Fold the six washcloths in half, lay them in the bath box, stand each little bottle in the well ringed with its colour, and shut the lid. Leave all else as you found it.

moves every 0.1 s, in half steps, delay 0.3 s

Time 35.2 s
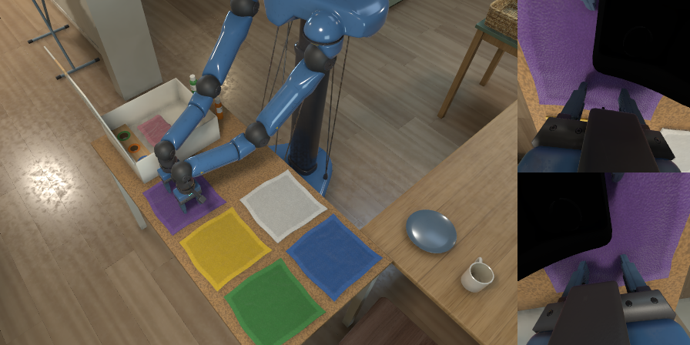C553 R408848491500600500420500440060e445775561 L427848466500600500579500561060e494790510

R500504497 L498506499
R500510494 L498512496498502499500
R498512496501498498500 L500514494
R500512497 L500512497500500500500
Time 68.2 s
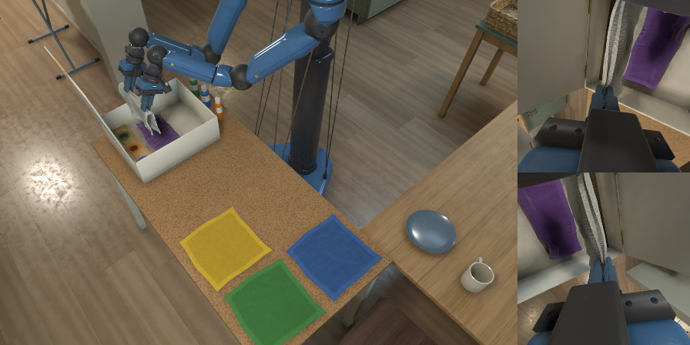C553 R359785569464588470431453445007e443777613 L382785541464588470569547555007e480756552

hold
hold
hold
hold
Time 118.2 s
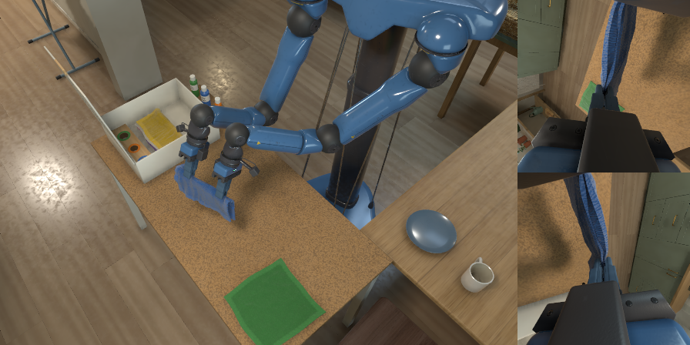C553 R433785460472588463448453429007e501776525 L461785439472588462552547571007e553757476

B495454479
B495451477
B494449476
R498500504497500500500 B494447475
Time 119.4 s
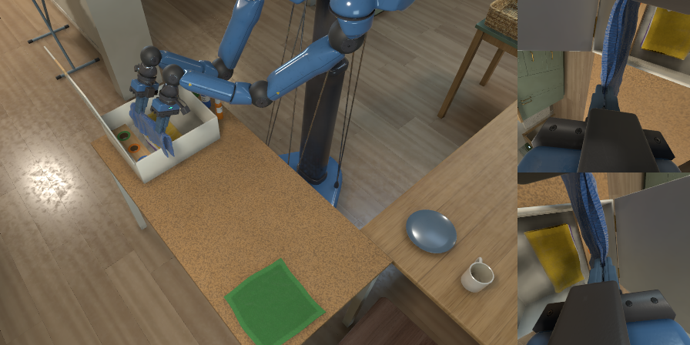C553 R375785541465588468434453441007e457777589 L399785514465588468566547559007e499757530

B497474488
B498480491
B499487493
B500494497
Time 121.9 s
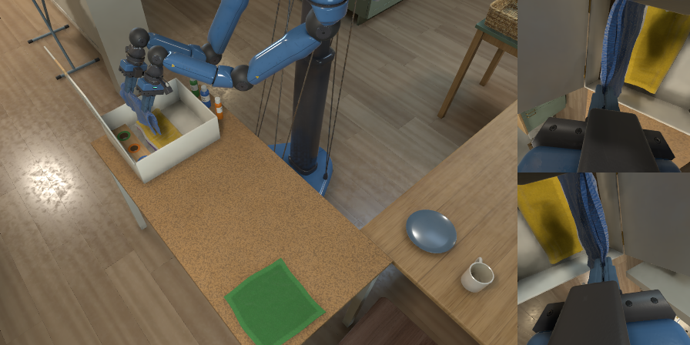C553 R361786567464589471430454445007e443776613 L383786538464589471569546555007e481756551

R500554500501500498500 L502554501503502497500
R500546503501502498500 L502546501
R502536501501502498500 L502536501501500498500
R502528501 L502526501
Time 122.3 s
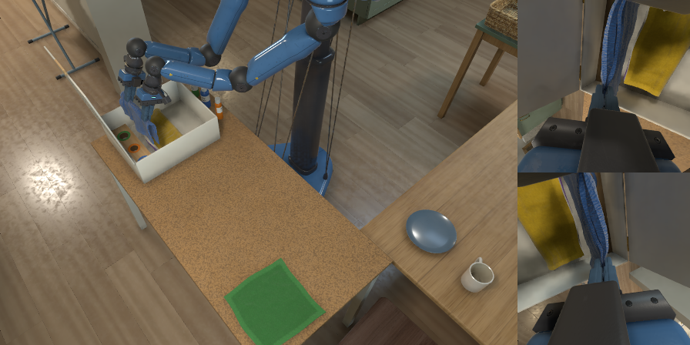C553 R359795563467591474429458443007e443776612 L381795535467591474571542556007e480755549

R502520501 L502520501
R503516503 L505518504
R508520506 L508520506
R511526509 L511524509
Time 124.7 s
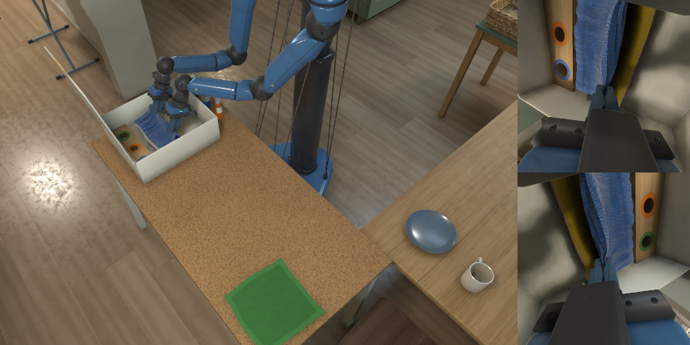C553 R378828578467591474429458443007e470786626 L400828550467591474571542556007e499772554

hold
hold
hold
hold
hold
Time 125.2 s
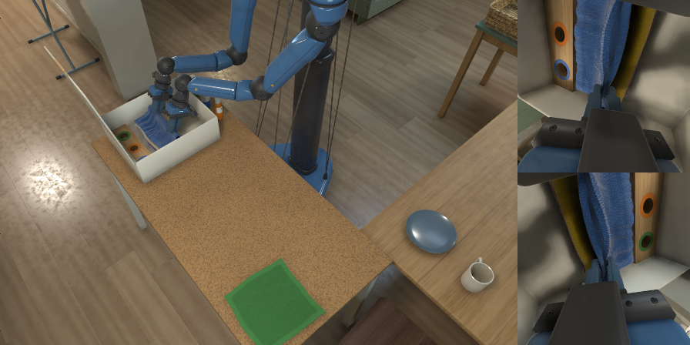C553 R378828578466590473430457443016e470786626 L400828550467591474571542557015e499772554

hold
R506498505 L508498506
R516498513 L519498515500498500500
R525488520501498498500 L528488523501498498500
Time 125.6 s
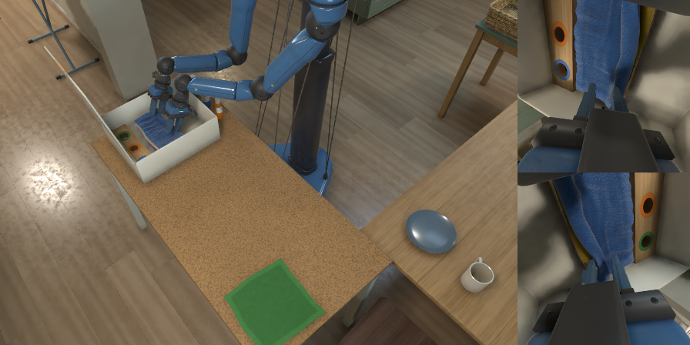C553 R378828578466590474430457443030e470786626 L400828550467591474571542556030e499772554

R533470526504498495500 L533470526503498497500
R526448521505500494500 L528448520504498495500
R512428507506500492500 L514430509506500492500
R503424487506500492500 L503424487508500491500
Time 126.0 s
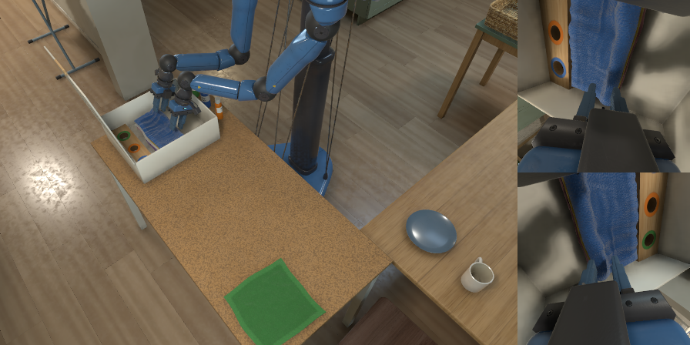C553 R382826582468591474430458442030e473787628 L405826554468591474571541557030e502774555

R502434463506500489500 L502434463508500491500
R508454442506500489500 L508456442508500491500
R518474427506500492500 L518476427506500492500
R526486418506504492500 L523488418505504491500
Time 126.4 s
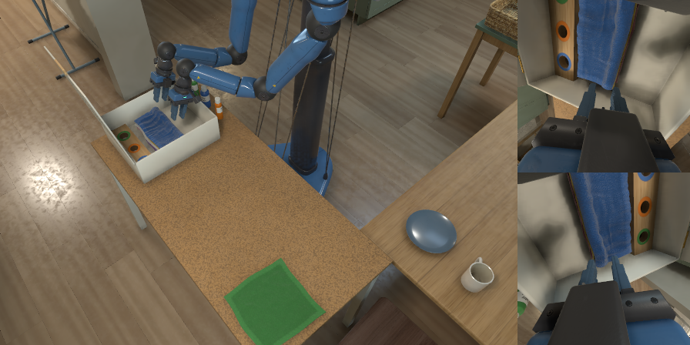C553 R385811582472594478428465441030e470786626 L408811554473594478573535559030e501773555

R526490418506508492500 L523492415505508491500
R524492419503508493500 L515492415505508494500
R522494420503508493500 L513494415503508493500
R520496421503510493500 L511494414503510493500
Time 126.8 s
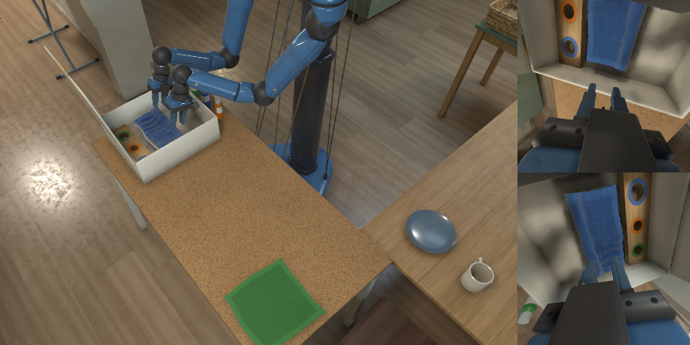C553 R389805565478596483424473441030e461784618 L411806537479596483576527559030e500773548

R519496423503510493500 L511496414505510494500
R519496423505508494500 L510498415505508494500
R519496423506508492500 L505496414503508493500
R517496421505510491500 L504498413505510491500
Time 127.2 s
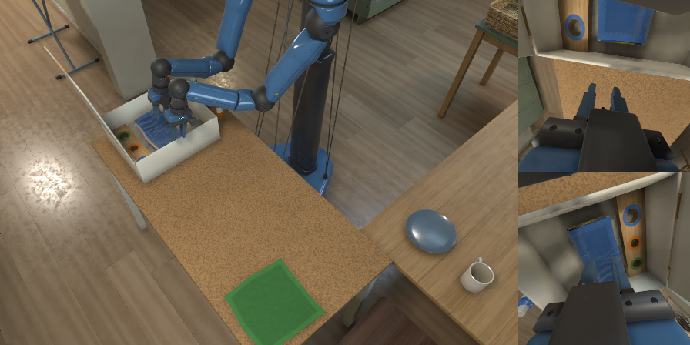C553 R394804548483598488419479446030e457780607 L414804518483598488581521554030e499772540

R516498420503510493500 L501498413505510491500
R513500420503510493500 L500500415503510493500
R509500419502510491500 L498498413503512493500
R506498420502512491500 L495498414503512493500
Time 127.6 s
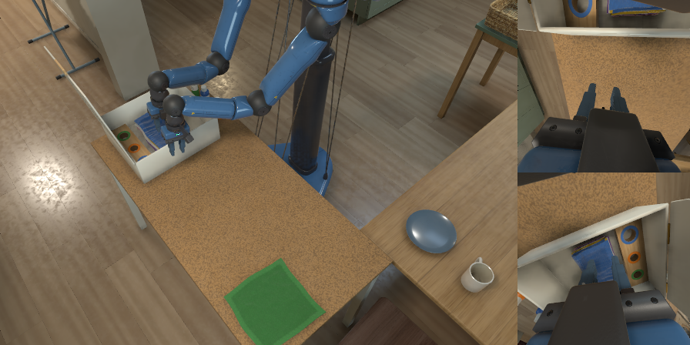C553 R398804530488599494414486451030e452773595 L416804499488599494586513549030e496768530

R506498420503512493500 L493500414503510493500
R505500424503510493500 L492500418502510491500
R503500433502510491500 L490500427501510493500
R502500447501508493500 L491500441501508496500
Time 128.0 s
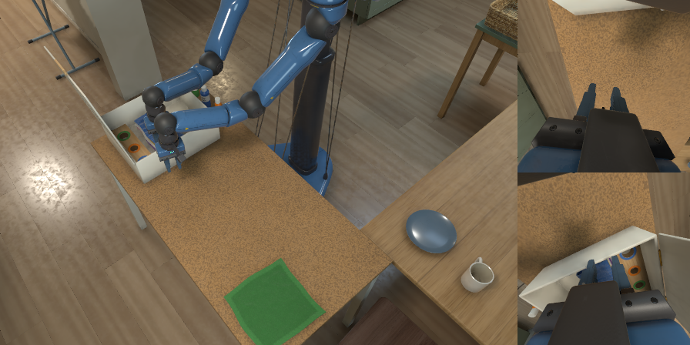C553 R399804512494600497409494459030e447762581 L415804479494600498591507542030e490759518

R500500462501506496500 L494500457503506497500
R500500477 L497498475
R500498490 L499498492498502499500
hold
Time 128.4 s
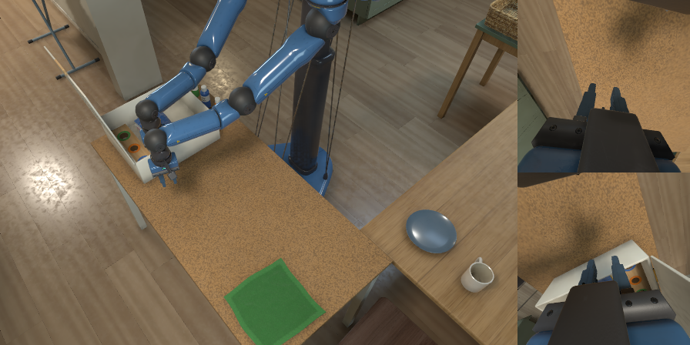C553 R400804498500600500406500465030e443746568 L413805464499600500594501535030e482743507

L499498502500500500500
hold
hold
B500503501
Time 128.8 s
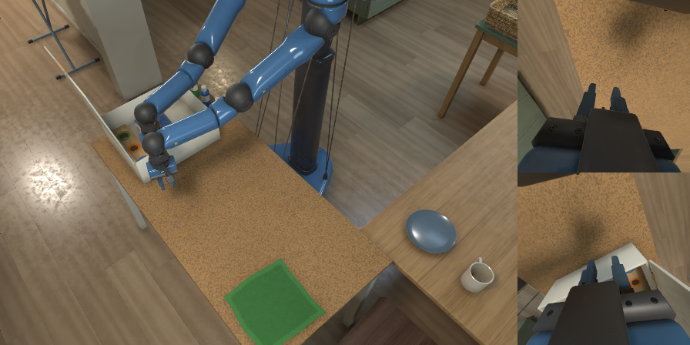C553 R400804496500600500406500466030e441741564 L412804462500600500594500534030e480737504

B502511504
L503500500 B504523509
B505536515
B506546519
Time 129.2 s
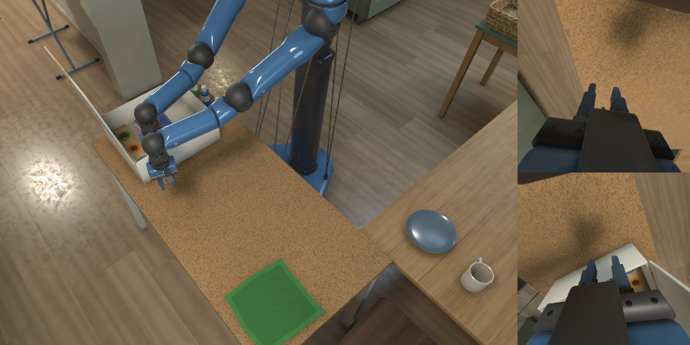C553 R400804495500600500406500465030e442741564 L413804461500600500594500534030e480736504

B507554522
B508559524
B508562525
B507562525
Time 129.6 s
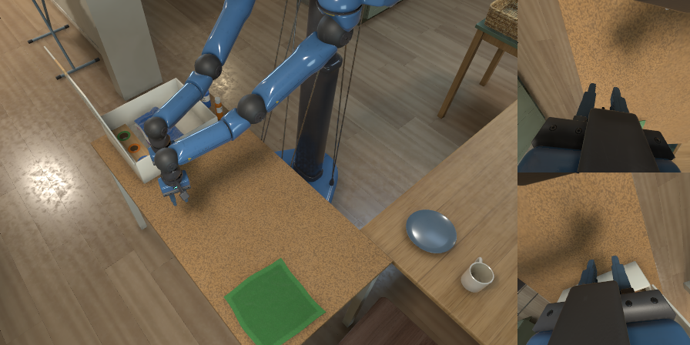C553 R414804475500600500408500461030e451741548 L428804441500600500592500539030e491737489

B507560524
B507555523
B507549520
B505540517
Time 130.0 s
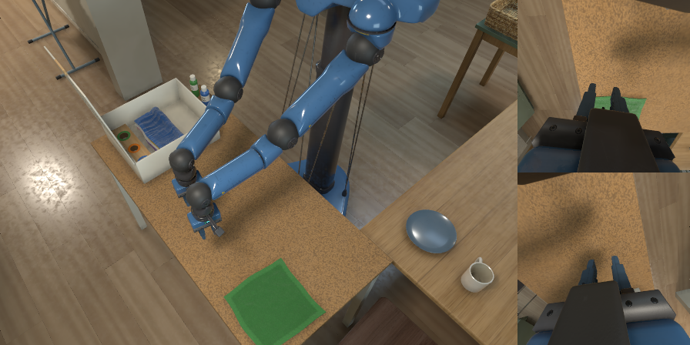C553 R440805441500600500411500454030e470741518 L456805409500600500589500546030e515737463

B504530513
B503518508
hold
hold
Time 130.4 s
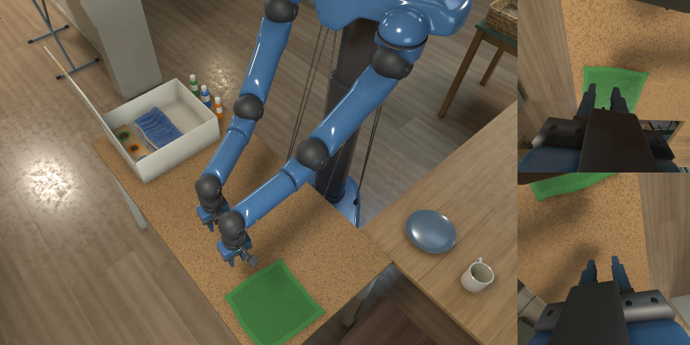C553 R461805418500600500414500449030e487741495 L479805387499600501586500551030e535737443

B500500500
B500502501
B500504502
B501506502
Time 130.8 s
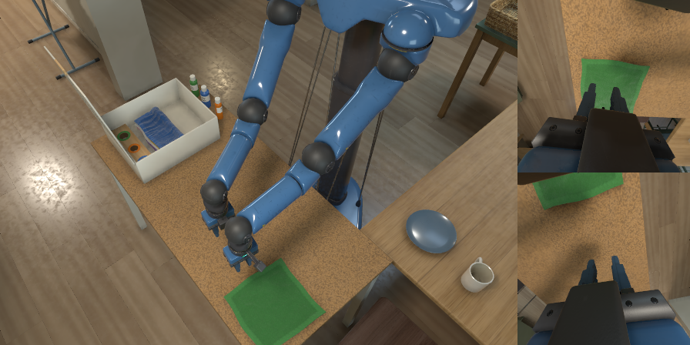C553 R463804416500600500415500448030e490741491 L482805385500600500586500552030e540737439

B501507502
B501506502
B501506503
B501507503
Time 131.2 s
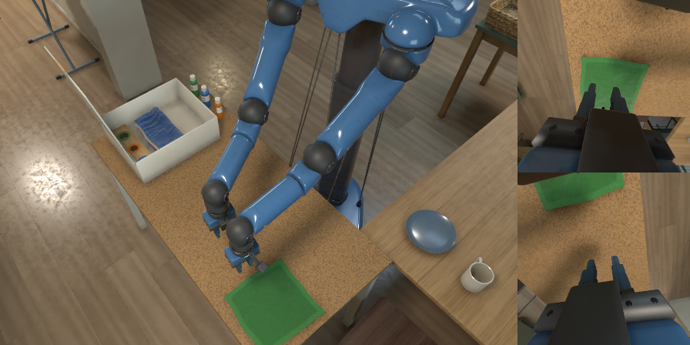C553 R465804414500600500415500447030e491741490 L484804383500600500585500552030e541737438

B501508503
B501508503
B501509504
B502509504
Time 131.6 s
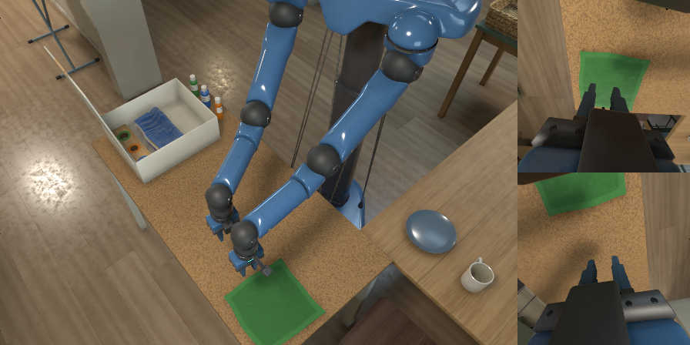C553 R468804411500600500415500447030e494741487 L487804380500600500585500553030e544737436

B502510504
B502510504
B501510504
B501510504
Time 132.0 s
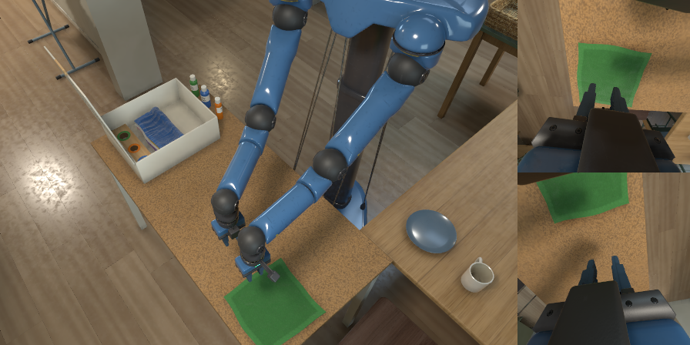C553 R472804406500600500416500446030e497741483 L492804376500600500584500554030e548737432

B501511504
B502511504
B502510504
B502510504
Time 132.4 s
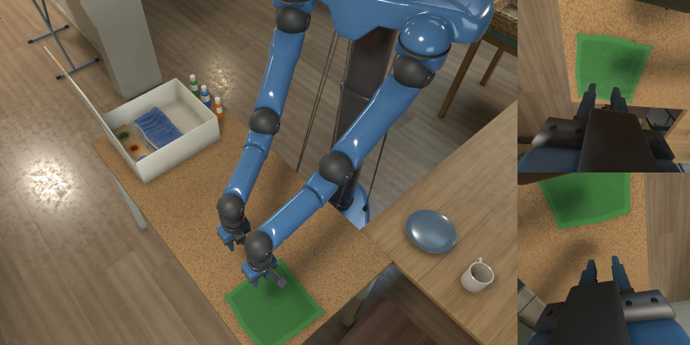C553 R476804402500600500417500445030e501741478 L496805372500600500584500555030e552737429

B501510504
B501509504
B501509504
B501509504
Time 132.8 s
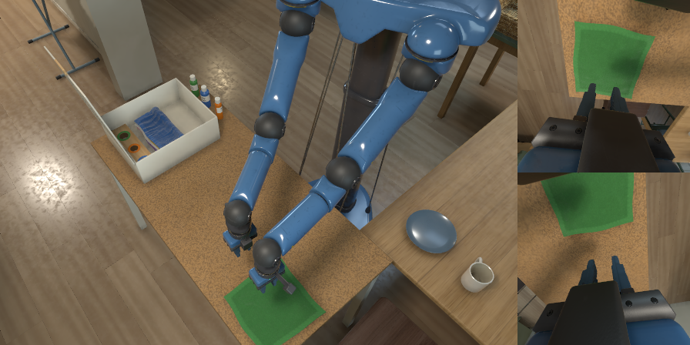C553 R482804397500600500417500444030e505741474 L502805367500600500583500556030e557737425

B501508504
B501507503
B501507503
B501506502
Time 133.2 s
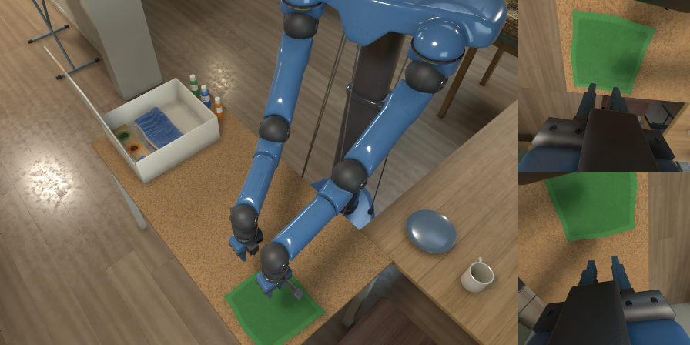C553 R486804393500600500418500443030e509741470 L507804363500600500582500557030e561737422

B501505502
B501505502
B501504502
B501503501
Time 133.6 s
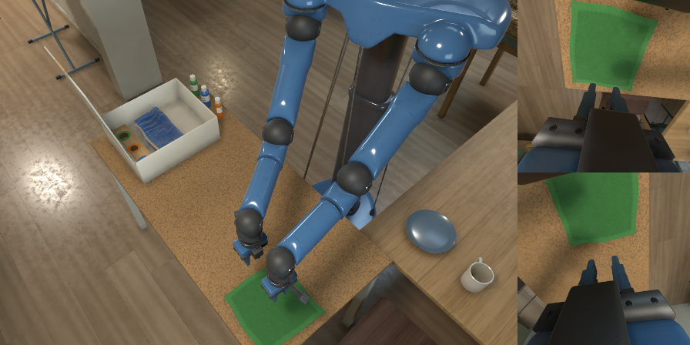C553 R489804390500600500419500442030e511741467 L510805361500600500582500558030e564737419

hold
hold
hold
hold
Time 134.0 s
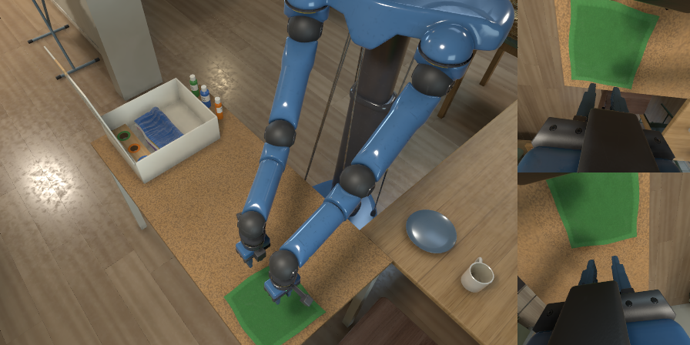C553 R491804388500600500419500442030e513741465 L512805359500600500581500558030e566737418

hold
hold
hold
hold
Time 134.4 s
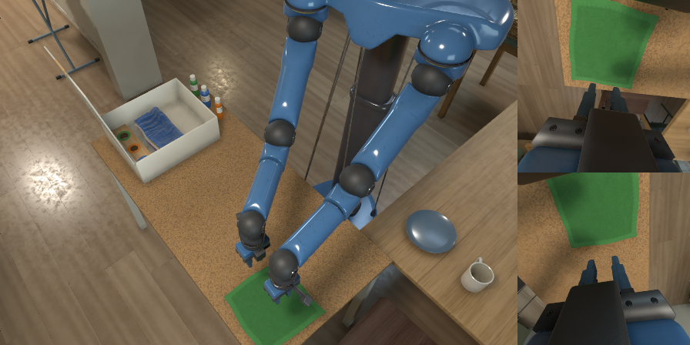C553 R491804388500600500419500442030e513741465 L512804359500600500581500558030e566737418

hold
hold
hold
hold
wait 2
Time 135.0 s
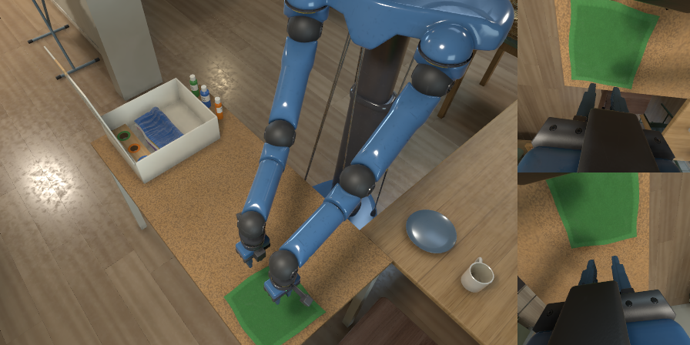C553 R491804388500600500419500442030e513741465 L512805359500600500581500558030e566737418

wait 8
R510488490500500500530 L510488490500500500530
R521476481 L521476481
R525470477 L525470477
R522474479 L523474481500498500500
R514484488 L515484490
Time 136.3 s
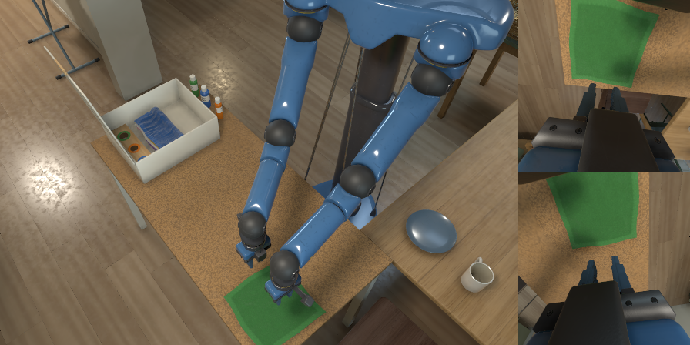C553 R492803387500600500419500442030e513740465 L513803358500600500581500558030e566737417

hold
hold
L498498501
hold
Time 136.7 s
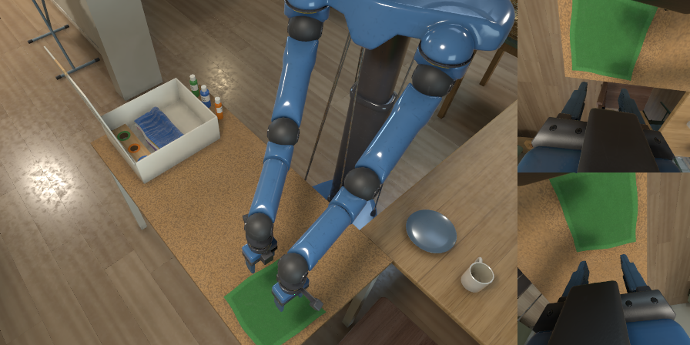C553 R496798383500600500419500442060e515734461 L518798354500600500581500559060e569737416

hold
hold
hold
hold
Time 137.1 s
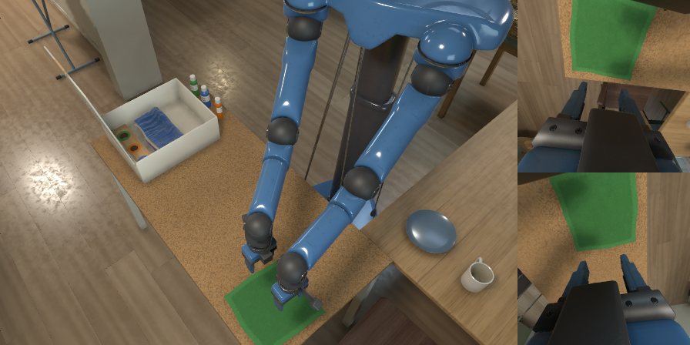C553 R496798383500600500419500442060e515734461 L517798354500600500581500559060e569737415

R498504501 L498506501
R500514500e500516500 L498516501e498514501
R500526500e500530500 L501526502e500530500
R500538500e500538500 L502536499e500538500
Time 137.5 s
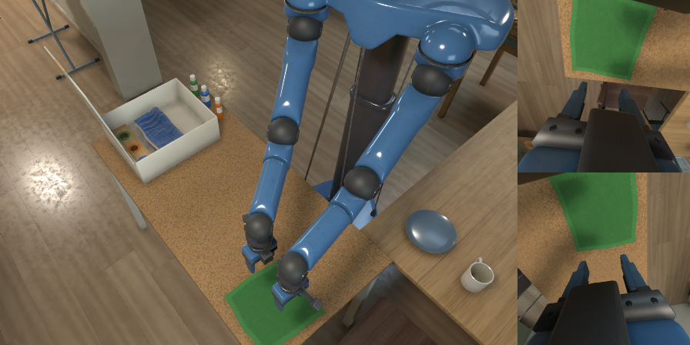C553 R496798383500600500419500442060e515734461 L517798354500600500581500559060e569737415

R500544500e500538500 L502544499e500538500
R500546500e499536498 L500546500e500538500
R500544500e499536498 L498544501e498538501
R501540502e500540500 L498540501e498540501
